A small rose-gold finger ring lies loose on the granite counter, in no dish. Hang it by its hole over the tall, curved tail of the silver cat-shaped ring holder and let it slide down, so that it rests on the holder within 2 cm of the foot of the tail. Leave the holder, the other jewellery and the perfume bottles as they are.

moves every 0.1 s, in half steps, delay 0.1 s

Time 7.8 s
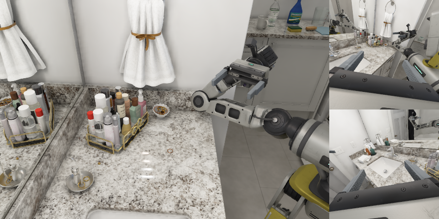C535 R548594421433517427427504568110e541640477 L579586306453515587588505547110e649633274

hold
R500496500 L500496500
R500486500e500488500 L500488500e500488500
R500474500e499474498 L500474500e500474500
R500464500e497462497 L501462502e502462499
R500454500e504454505 L500454500e498456501
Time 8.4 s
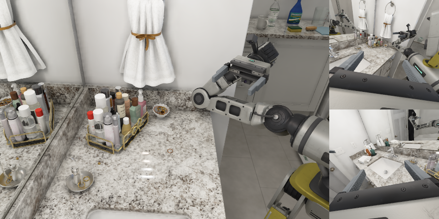C535 R548589421433517427427504568110e541634477 L579581306453515587588505547110e648628274

R500448500e507450508 L500448500e496452501
R500450500e503452503 L500450500e498452501
R500454500e500454500 L500454500e500454500
R500460500e499458498 L499460498e502458499
R500460500e499460498 L500460500e502460499
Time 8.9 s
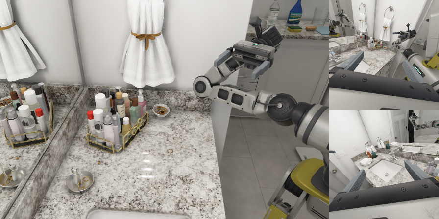C535 R548576421433517427427504568110e541622478 L579568306453515587588505547110e648615274

R500456500e500456500 L500456500e500456500
R500458500e500458500 L500458500e500458500
R500462500e500462500 L500462500e500462500
R500466500e499464498 L500466500e500464500
R500464500e499464498 L500464500e500464500
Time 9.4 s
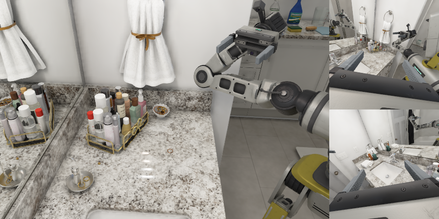C535 R548565421433517427427504568110e541611478 L579558306453515587588505547110e648605274

R500458500e500458500 L500458500e500458500
R500460500e500460500 L500460500e500460500
R500464500e500464500 L500464500e500464500
R500470500e499470496 L500470500e502468499
R500478500e495476491 L500478500e504476499
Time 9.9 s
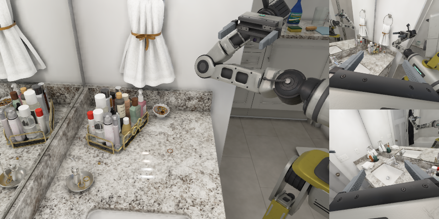C535 R548555421433517427427504568110e541601478 L579548306453515587588505547110e648595274

hold
hold
hold
hold
hold
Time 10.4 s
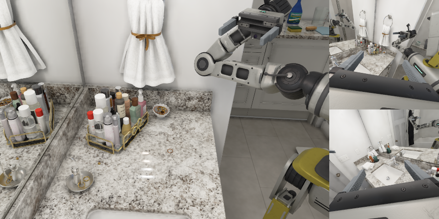C535 R548554421433517427427504568110e541600477 L579547306453515587588505547110e649593274

R493508504501502498460 L500498500
R482518510503504495460
R470532517504506493460e495536485
R461542522505508490478e508552493
R452552527509510487500e528568508
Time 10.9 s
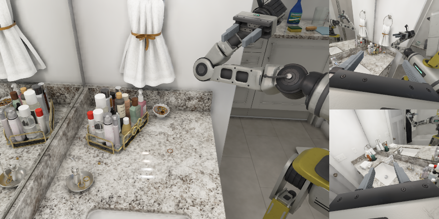C535 R542560424432522431430506571048e540607474 L579547306453515587588505547110e648593274

R441564534510514484500e541578511
R436576538512516484500e550584508
R434584537513516481500e556582506
R436588536513516480500e570574512
R439590533513518480500e583562521
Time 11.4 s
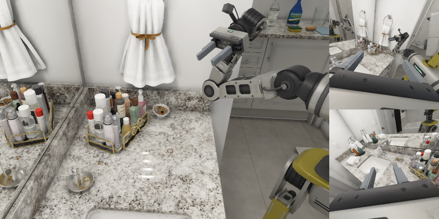C535 R526581433428541443441509580048e555629477 L579547306453515587588505547110e648593274

R442594530513518480500e594548528
R447600524513518480500e600532535
R451604519513518480500e593518533
R458606513513518481500e572514518
R464608506513518481500
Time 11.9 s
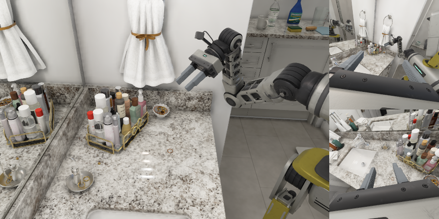C535 R512608440430560461457508590048e578637484 L579546306453515587588505547110e648593274

R471610500513516480500
R478612496513516480500
R484614490513516480500
R493612483511516482500
R500612479511516482500
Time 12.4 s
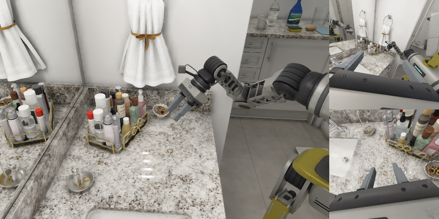C535 R507635439437574478471504596048e586640484 L579546306453515587588505547110e648593274

R502604479510514484500
R497590482507510489500
R493572490502504493500
R492548494
R495526497500500500500
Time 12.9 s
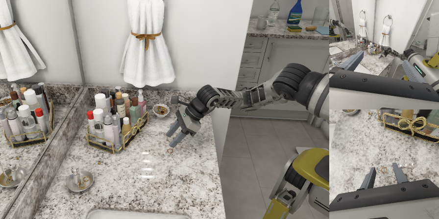C535 R506660435444582488480500598048e589642482 L579546306453515587588505547110e648593274

R498510499
hold
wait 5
R499504498
R499510496
R498518494
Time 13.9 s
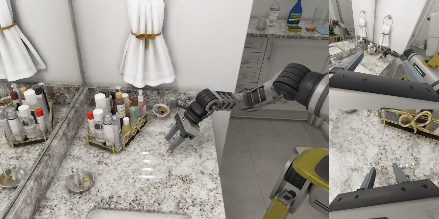C535 R505662434444582488480500598048e590643481 L579546306453515587588505547110e648593274

R498522492
R498522494
R499518498
R500514500
R500508500
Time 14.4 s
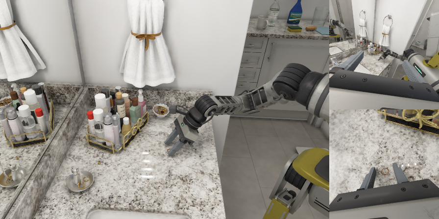C535 R505667433444582488480500598048e591644480 L579546306453515587588505547110e648593274

hold
hold
R500502500499500498468
hold
hold
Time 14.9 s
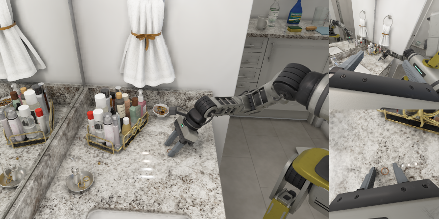C535 R505667433444582488480500598021e591644480 L579546306453515587588505547110e648593274

R499502498500500500500
hold
hold
R495490497
R489476493
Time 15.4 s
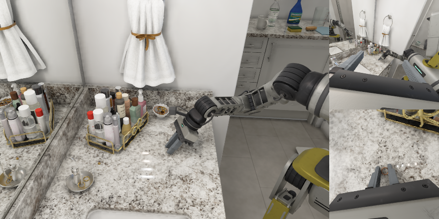C535 R505667433444582489480500598021e590644480 L579546306453515587588505547110e648593274

R476456484501498502500
R464440477499496502500
R447430468499496504500
R435428459499496504500
R429430452499494504500
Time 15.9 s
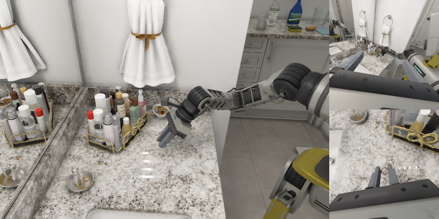C535 R493651426442580487477500597021e571640478 L579546306453515587588505547110e648593274

R424436450497494505500
R420442449497494505500
R419448447498494507500
R417452446498494507500
R414456444498494507500
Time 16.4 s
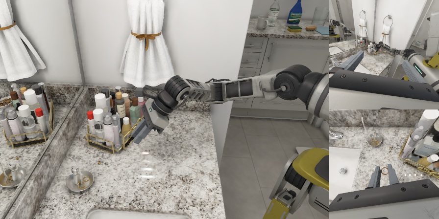C535 R472636412440578483472500596021e547626471 L579546306453515587588505547110e648593274

R414462444497494505500
R416468444497494505500
R424474448497494505500
R439482456
R459490466499498504500
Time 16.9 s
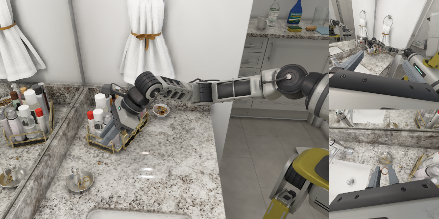C535 R452628399438576479469500595021e533620454 L579546306453515587588505547110e648593274

R475494478
R488498489
R496500495500498500500
hold
hold
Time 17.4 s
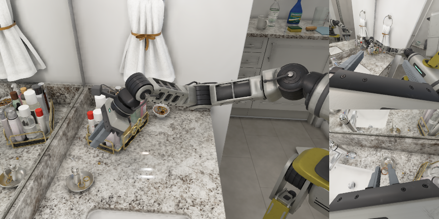C535 R448627396437575479468500595021e531619450 L579546306453515587588505547110e648593274

hold
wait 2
R489502497499500498500
R475502495
R455502490497500497500
R440502487496500495500
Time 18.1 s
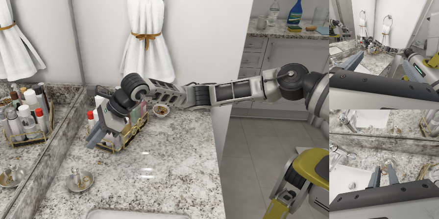C535 R443627395439576478468501595021e529618445 L579546306453515587588505547110e648593274

R432506483494500495500
R437512483497502497500
R456522486498502499500
R480530489499500498500
R500532494
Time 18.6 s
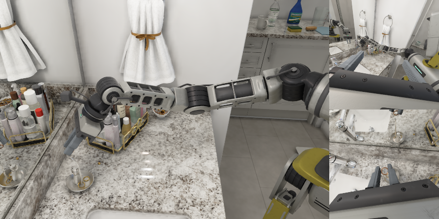C535 R430632391441577476468505595021e525611432 L579546306453515587588505547110e648593274

R511528497500500500500
R514526498
R515526500
R512526498e511524507
R512526498
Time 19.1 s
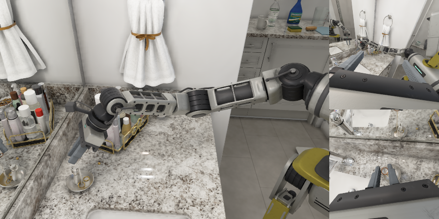C535 R433639391441577476468505595021e527617435 L579546306453515587588505547110e648593274

R510528497501500502500
R506530500503500503500
R506532498504500505500
R505534496504500505500
R503536495504500505500
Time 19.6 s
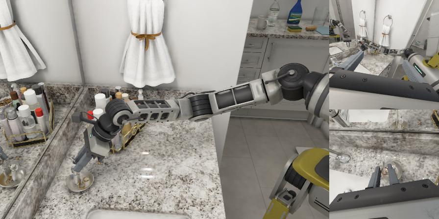C535 R435647390439576478468502595021e530622437 L579546306453515587588505547110e648593274

R501534496504500505500
R501526498
R501516498
R499508498
hold
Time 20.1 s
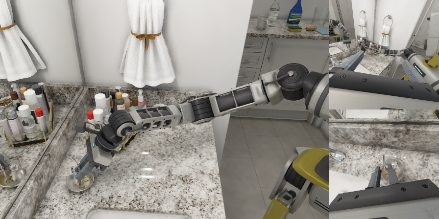C535 R435653389437575479468500595021e531625437 L579546306453515587588505547110e648593274

R500500500
hold
R500500500500500500510
R500500500500500500504
hold
hold
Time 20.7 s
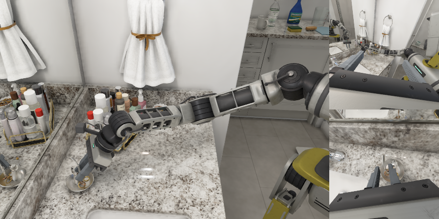C535 R435653389437575479468500595025e531625437 L579546306453515587588505547110e648593274

R501498502
R507492502
R516484506
R530468510
R544452516500500500540
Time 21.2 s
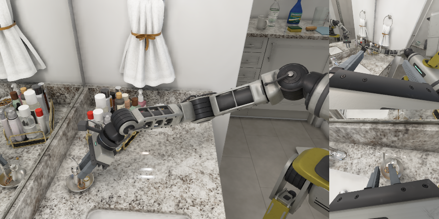C535 R439650390437575479468500595025e532625441 L579546306453515587588505547110e648593274

R561440522500500500540
R573434526499500498526e515496558
R576438525
R570448523
R551466516
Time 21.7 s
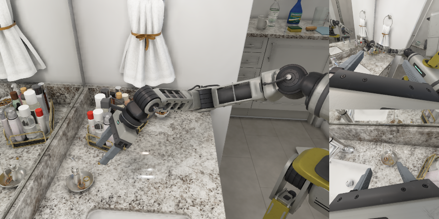C535 R457634396437575479468500595071e536624456 L579546306453515587588505547110e648593274

R530480510
R514492504
hold
R500500500
hold
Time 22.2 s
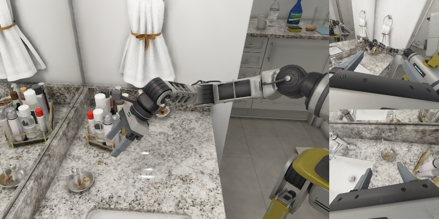C535 R461631398437575479468500595071e537623459 L579546306453515587588505547110e648593274

R500500500
hold
hold
hold
hold
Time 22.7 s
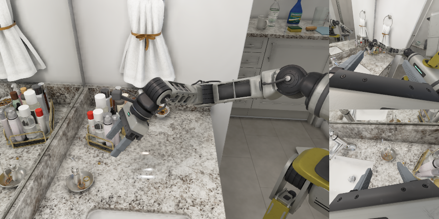C535 R461631398437575479468500595071e537623459 L579546306453515587588505547110e648593274

hold
hold
hold
hold
hold
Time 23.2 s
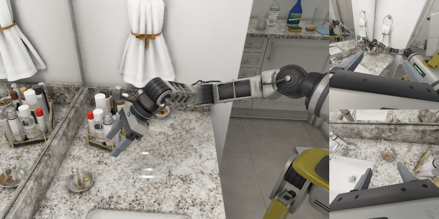C535 R461631398437575479468500595071e537623459 L579546306453515587588505547110e648593274

done
